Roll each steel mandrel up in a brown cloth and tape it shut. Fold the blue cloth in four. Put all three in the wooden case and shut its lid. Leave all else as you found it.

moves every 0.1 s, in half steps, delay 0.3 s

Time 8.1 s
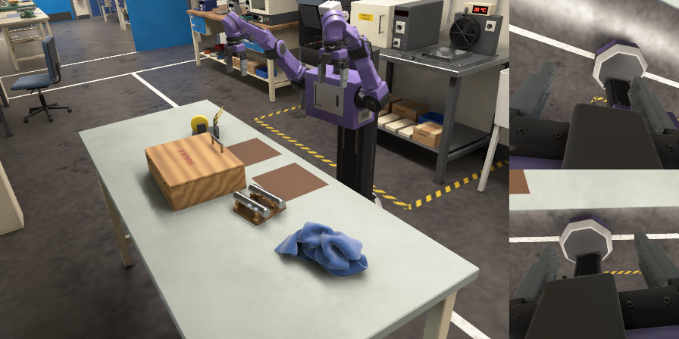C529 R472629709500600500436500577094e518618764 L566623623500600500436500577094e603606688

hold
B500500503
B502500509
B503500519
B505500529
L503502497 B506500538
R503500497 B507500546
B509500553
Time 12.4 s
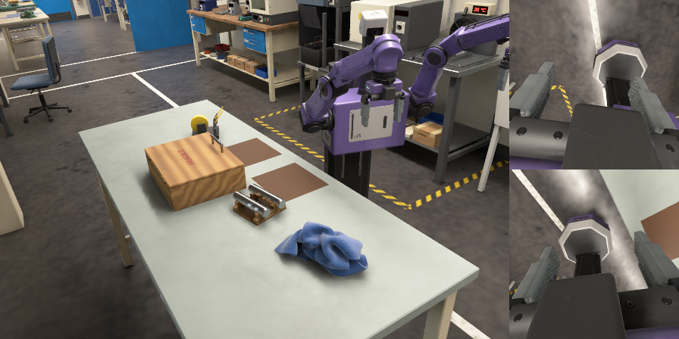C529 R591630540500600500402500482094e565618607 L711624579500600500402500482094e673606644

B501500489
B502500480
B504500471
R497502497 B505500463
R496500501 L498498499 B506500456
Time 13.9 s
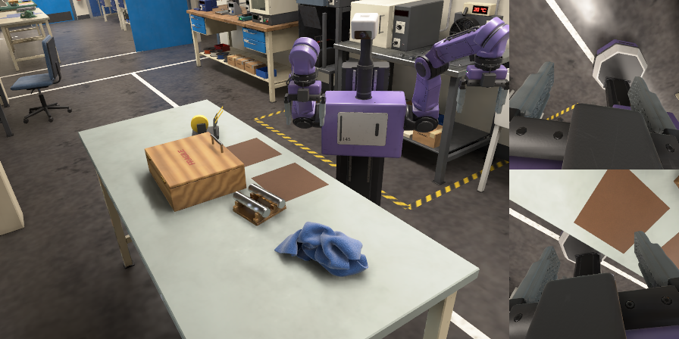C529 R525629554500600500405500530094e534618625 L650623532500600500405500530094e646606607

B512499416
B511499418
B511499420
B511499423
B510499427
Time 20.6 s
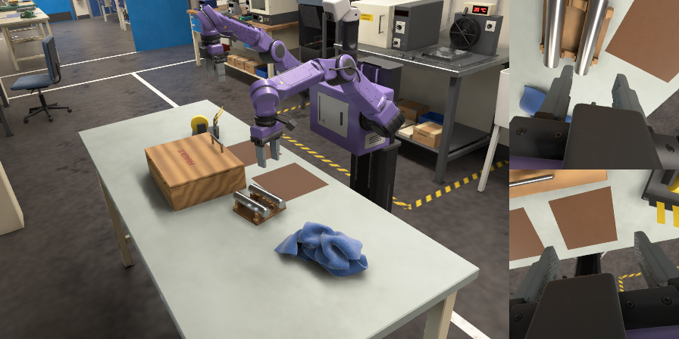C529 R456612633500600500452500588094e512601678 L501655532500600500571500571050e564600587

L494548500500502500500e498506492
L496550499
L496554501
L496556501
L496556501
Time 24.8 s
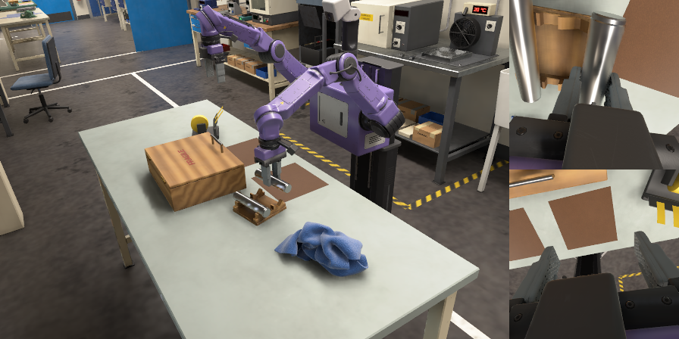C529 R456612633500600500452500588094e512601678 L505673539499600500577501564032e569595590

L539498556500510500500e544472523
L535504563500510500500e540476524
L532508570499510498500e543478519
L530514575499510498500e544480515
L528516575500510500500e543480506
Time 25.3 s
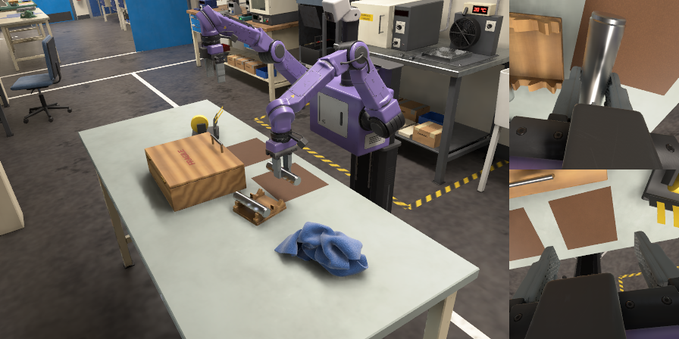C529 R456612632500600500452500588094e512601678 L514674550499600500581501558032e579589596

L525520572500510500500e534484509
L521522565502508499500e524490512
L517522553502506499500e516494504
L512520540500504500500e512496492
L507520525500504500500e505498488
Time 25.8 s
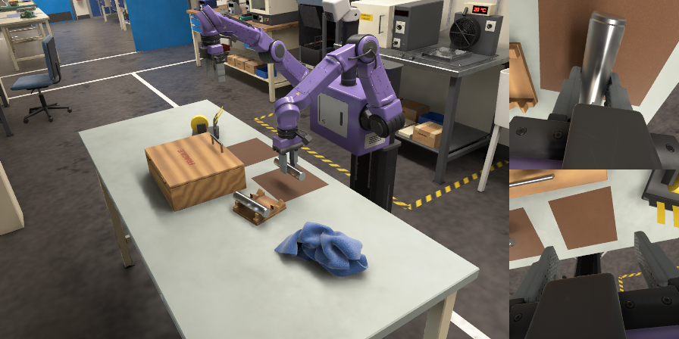C529 R456612633500600500452500588094e512600678 L520679565500600500585501552032e586585599

L506522515
L505524509
L504524507
L502518506
L501512504
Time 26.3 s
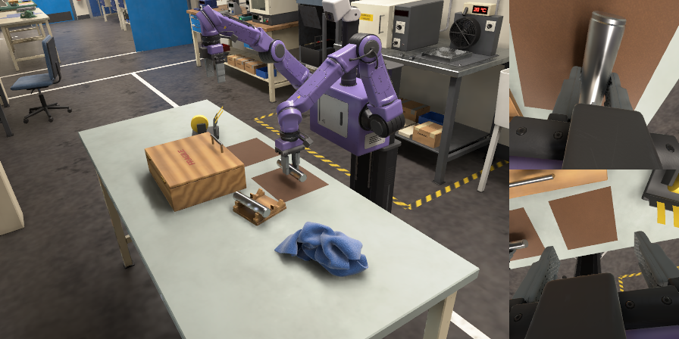C529 R456612632500600500452500588094e512600678 L521685571500600500587500550032e587585598

hold
hold
hold
hold
hold
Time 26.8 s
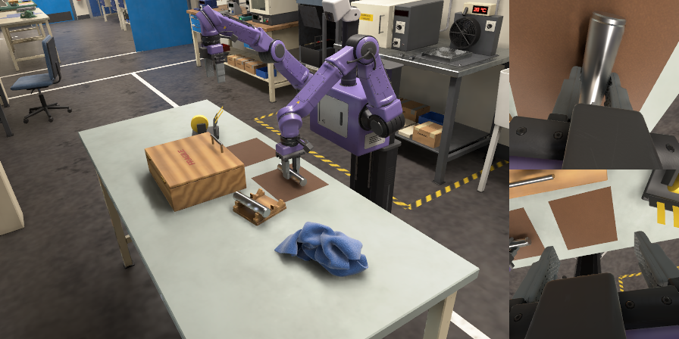C529 R456612633500600500452500588094e512600678 L521689571500600500586500550032e585585597

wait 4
L501496502
L501498502500498500500
L501500502
L500500500
L500500500
L500500500
L501500502
L501500502
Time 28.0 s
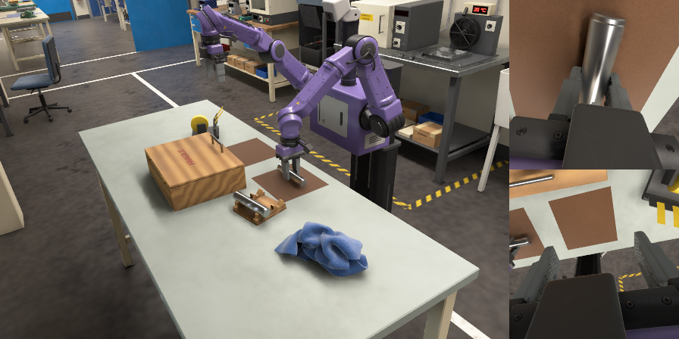C529 R456612633500600500452500588094e512600678 L521690571500600500586500551032e584586597

L501500502
L502500499
L500502500
hold
L500494500
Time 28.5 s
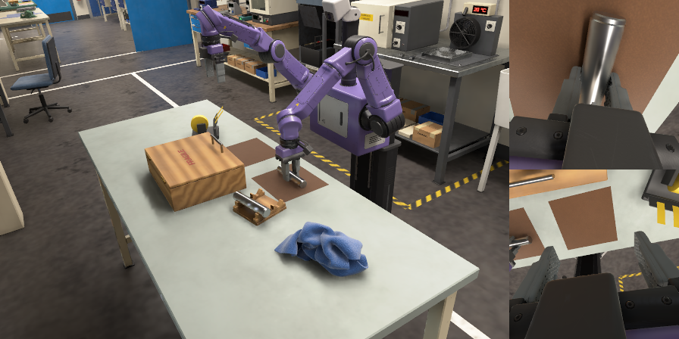C529 R456612633500600500452500588094e512600678 L521691572500600500586500551032e584586597

hold
hold
hold
hold
hold
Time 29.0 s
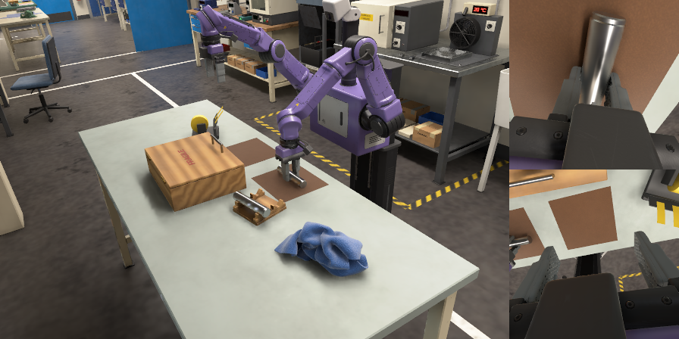C529 R456612633500600500452500588094e512600678 L521691571500600500586500551032e584586597

L502496501
L502504501500500500510
L502504501500500500504
L502504501500500500507
L500502500
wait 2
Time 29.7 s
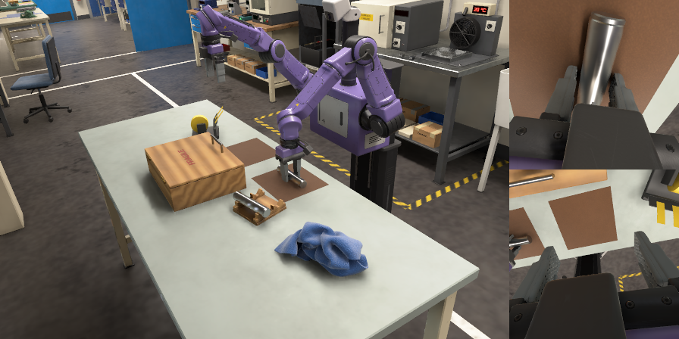C529 R456612633500600500452500588094e512600678 L521691572500600500586500551036e584586597

hold
hold
R504502499 L500490500
R507506496500500500497 L500478500
R515510494 L500462500
R523516491500500500494 L502452501
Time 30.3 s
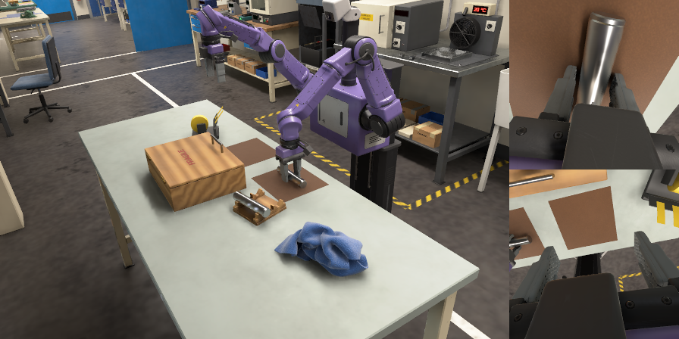C529 R457612633500600500452500588094e513600678 L521691572500600500586500551044e584586597

R532522487 L502452501
R537528483500498500495 L502458499
R544534479 L502472499500498500500
R547540476500498500495 L504484499500494500500
R553544474 L510492497500490500500e516496483
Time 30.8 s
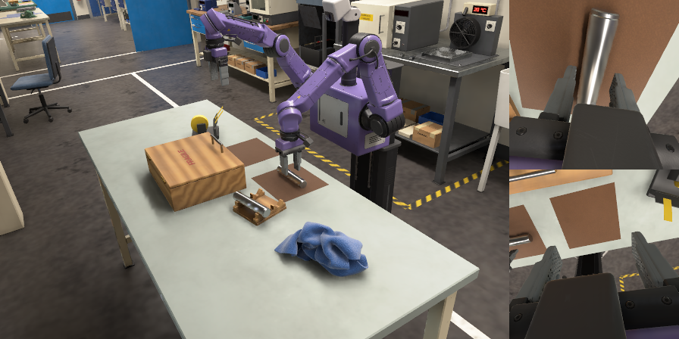C529 R462616630500600500452500588083e519594682 L521682572500600500586501551044e589584598

R559548473500498500495 L515496496500484500500e525494456
R563550472 L519496493500478500500e537494431
R566552469500498500494 L523496491500472500500e542498421
R568554468 L526496490500468500500e546504414
R568558468500500500495 L529496492500464500497e549510411
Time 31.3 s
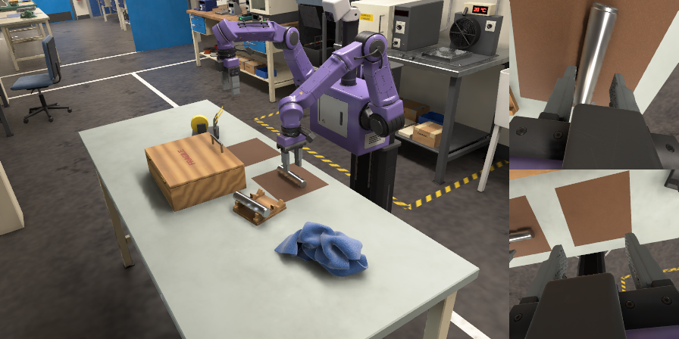C529 R473626625500600500451500587073e529588684 L523680571500600500581501558044e593583592

R568558470e529490508 L531496491500460500500e551516410
R568558470499498498495e511492518 L532498489500456500500e552522412
R568558470e494496523 L534498488500454500500e551528415
R566558469498498499496e485498521 L533498491500454500500e550534419
R564558469e480502516 L533498491500454500500e549538424
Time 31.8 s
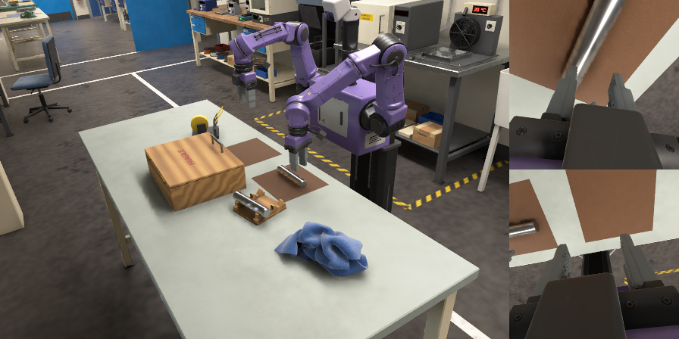C529 R487638618500600501450499587057e537585685 L530679569500600500562501578041e604585574

R561556472500500500497e474504512 L533498491500454500497e546542429
R557554475500500500500e469506509 L533500491500454500500e542542436
R554552476500500500497e466510505 L531500493499456498500e538542443
R550550477e469510501 L527500494501458498500e534540451
R548550478e474512495 L524500497502460499500e530538458
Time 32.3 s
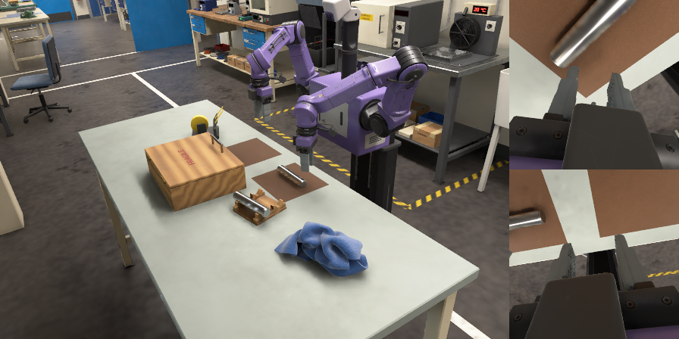C529 R501651612500600501450499587050e533585688 L537679567499600500533501595038e615593558

R550550479e486508487 L522502496500460500500e525534464
R552552479499500498495e499506482 L522504498500460500500e522532469
R552554479 L521506500499458498500e520530474
R552554479 L521508500500458500500e518530476
R548554480 L519512501500456500500e516528477
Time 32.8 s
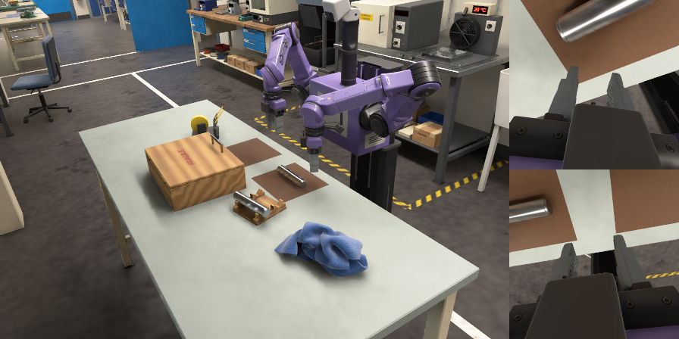C529 R512662607500600500450499587042e529587687 L542679566499600500502500600038e621601548

R549552482498500501496 L518514499500456500500e517528479
R547552482e503510474 L519516501500458500500e513526482
R543550484e491514476 L517518501500460500500e512524484
R537550485e488516474 L515518502500466500500e511520487
R530548487e497514474 L513520501499470498500e507516490
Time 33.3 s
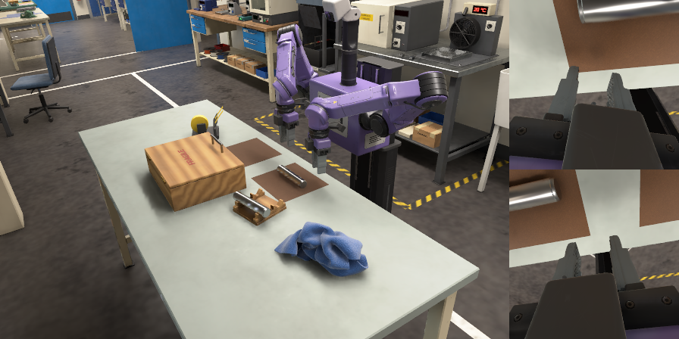C529 R522673603500600500450500587038e532589681 L546682566499600500471500596038e625607544

R524542489e501512475 L510518499499478498500e503516489
R518538491500498500497e492514479 L508518500500484500500e501518487
R510536493500498500497e484516482 L504520501e500520485
R507534494e481516485 L501522502e498522484
R503532495e485514485 L498522501e494522485
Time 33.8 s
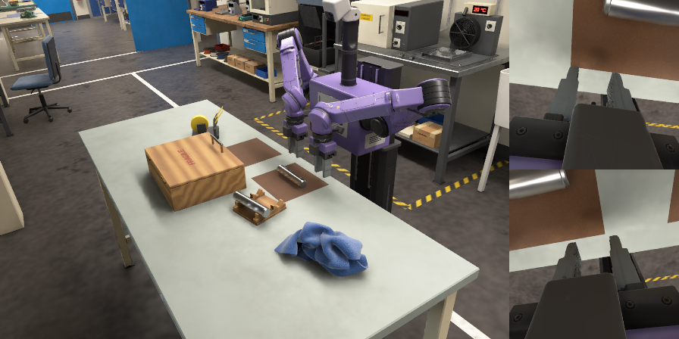C529 R529683600500600500450500586037e530592675 L549686566500600500451500587038e627611541

R503530495 L500522500e494522485
R501524498 L500518500e496522485
R502518499 L501514502e496522487
L501508502
R500504500
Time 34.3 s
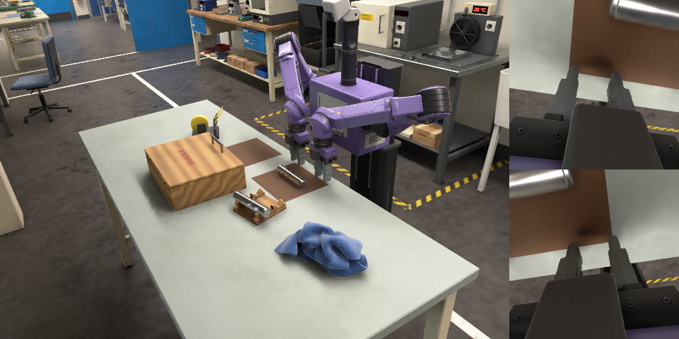C529 R530690599500600500449500586035e528595672 L549690566500600500450500587038e626616538

hold
L500500500
hold
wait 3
L500500500
hold
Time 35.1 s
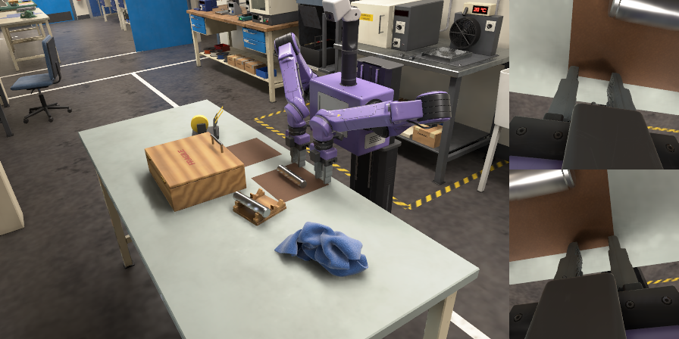C529 R530691598500600500449500586035e527595671 L549691566500600500450500587038e626618536

hold
L500502500
R500504500 L500504500
R500506500 L500506500
R500508500 L500506500
R500506500 L500506500
R501506502 L500506500
R501508502 L500508500500500500497
L500506500
hold
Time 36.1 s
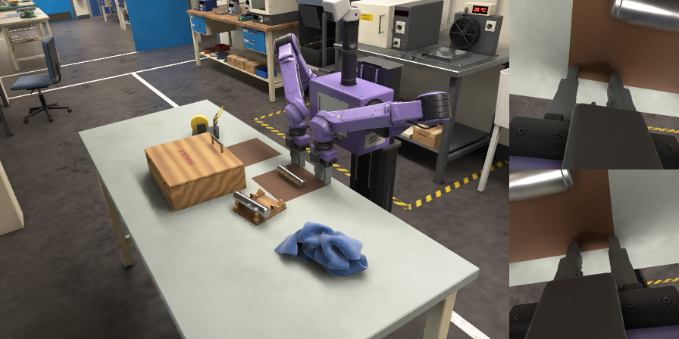C529 R530692598500600500449500586035e527595671 L549692566500600500450500587038e626618536

R498506501
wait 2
R500506500502500499497 L498506501501500498497
R501504498
R501506498500500500495 L497506503499500498494
R503506495 L497506503500500500500
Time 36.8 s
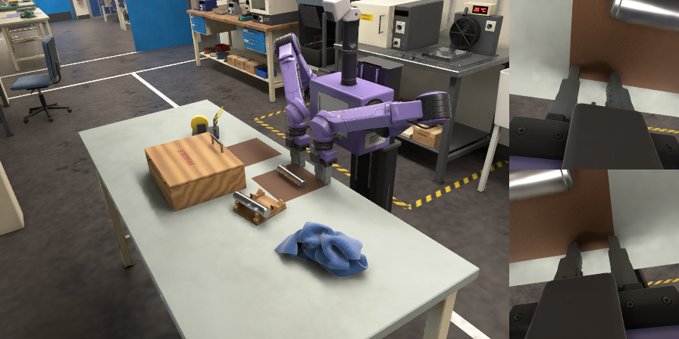C529 R530692598500600500449500586032e528595671 L549692566499600500450500587034e625618536

R503506495500500500496 L497506505500500500496
R503506495 L497506505
R503506495501500498496 L497504505500500500496
R503506495 L497506505
R503506495500500500496 L497506505499500498496
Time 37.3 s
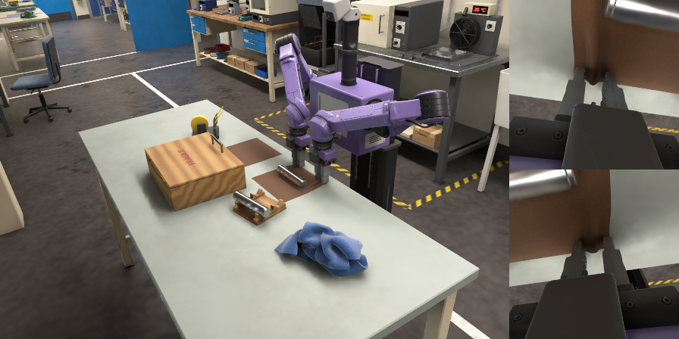C529 R531692598499600500449500586024e528595670 L548692567500600500450500587024e624617537

R504506493500500500500 L497506505
R504506493500500500496 L497506505502500499496
L497506505
R503506495499500498497 L497506505502500499497
R503506495 L497506505
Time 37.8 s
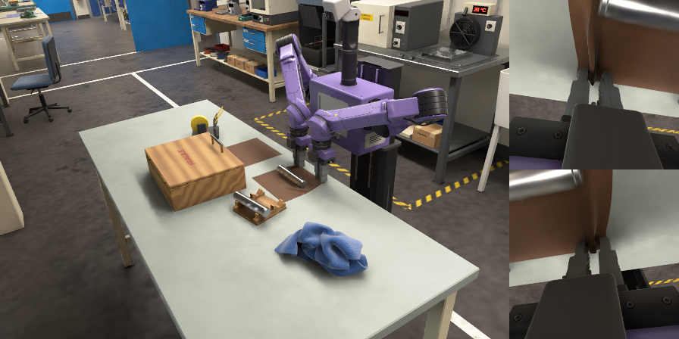C529 R531692597499600500449500586012e528596669 L548692568500600499450500587012e623616537

R503506495502500499497 L497506505499500498497
R504506493 L495506505
hold
R503506495 L499506502
R501506498499500498500
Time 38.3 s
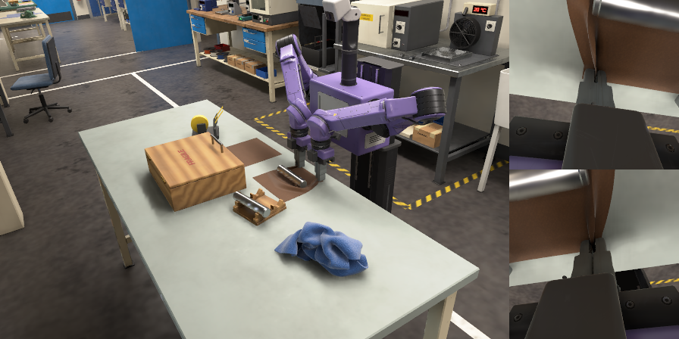C529 R532692596500600500449500586006e529596668 L547692569500600499450500587002e622615538

R501506498499500498490
hold
hold
R500508500
R500506500
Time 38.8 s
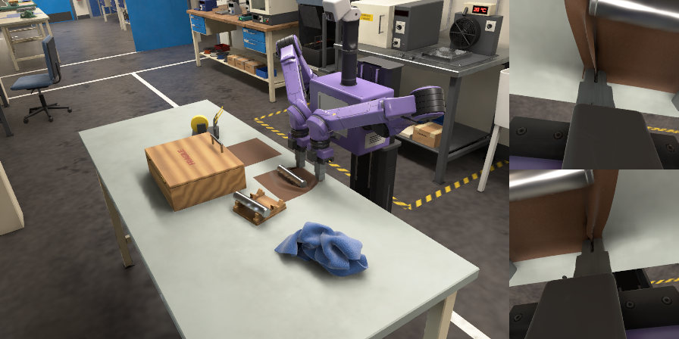C529 R532692595500600500449500586002e529597668 L547692569500600500450500587002e621614538

hold
hold
hold
hold
hold
hold
hold
hold
hold
hold
hold
hold
R500508500
hold
R500506500
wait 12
R500508500
hold
R500506500
hold
hold
hold
hold
hold
hold
hold
hold
hold
hold
R500508500
hold
R500506500
hold
hold
hold
hold
hold
R498500499 L498500501502498499500
R498492499501500498500 L498492501503498497500e498508494
R495482497503500497500 L496484499e498510494
R495474497505500495500 L496474499505500495500e496508495
R495470497505500495500 L495468497505500495500e495508495
R493466496504500493500 L493466496504500493500e490506495
R490466495504500493500 L490466493504500493500e485500498
R485464492504500491500 L485466492504500491500e480490504
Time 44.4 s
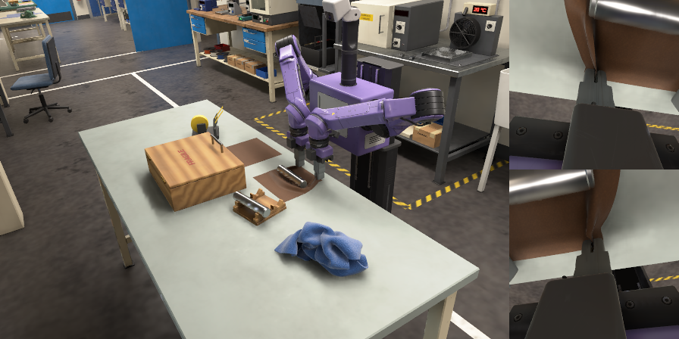C529 R531689595502600502449500586002e527597669 L546689569502600502449499586002e621616537

R483466490505500490500 L483466490505500490500e477482509
R480468489505500490500 L480468489505500490500
R478472488506500492500 L476472488506500492500
R475476486506500492500 L475476486506500492500
R475482484506500492500 L475480484505500490500
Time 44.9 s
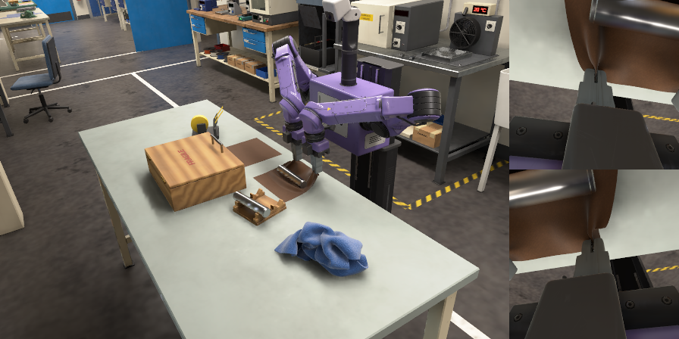C529 R528682593508600505449500586002e524598669 L544682567508600505449500586002e617614537

R473484485505500490500 L473484485504500491500
R472488483504500491500 L473488485504500491500
R473492485504500491500 L473492485504500493500
R473496485504500493500 L473494485506500492500
R475500486506500492500 L475498486506500492500
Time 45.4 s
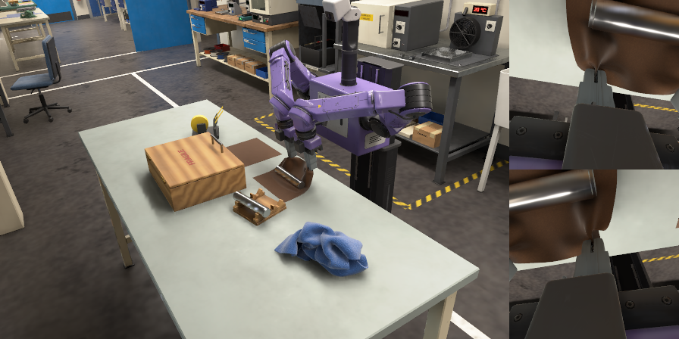C529 R523677590515598509449500586002e521603665 L538677564515598509449500586002e610610540

R478502488504500493500 L478502488504500493500
R483502490504500493500 L483504490502500493500
R486504494503500495500 L485502492503500495500
R490502495503500497500 L490502495
R495502495
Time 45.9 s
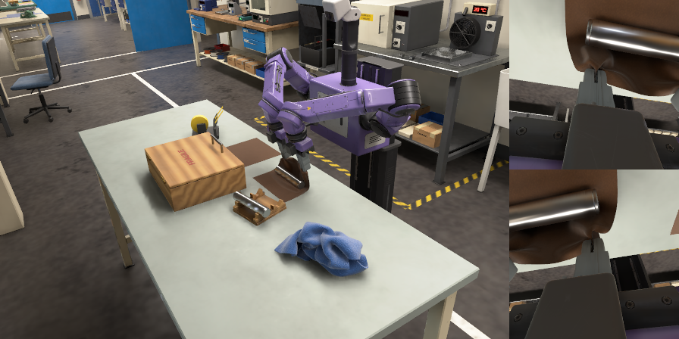C529 R518677587521597513449500586002e518609661 L533677561521597513449500586002e602609541

hold
hold
hold
R493502498499500496500 L493500498501500496500e487506498
R488502495500500494500 L488502493502502493500e475506501
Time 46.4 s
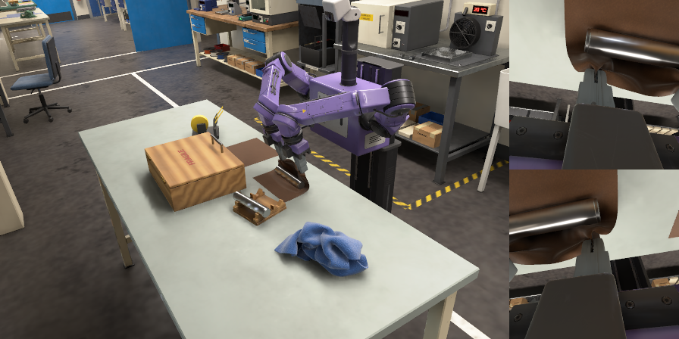C529 R516677586523596514450499586002e518611659 L531677560523596514449500586002e601609542

R483506490504500491500 L483506490504502491500
R480508489505500490500 L480508489505500490500
R483510490505500490500 L483510490505500490500
R485512490506500492500 L485512490505500490500
R485514492505500490500 L485514492506500492500
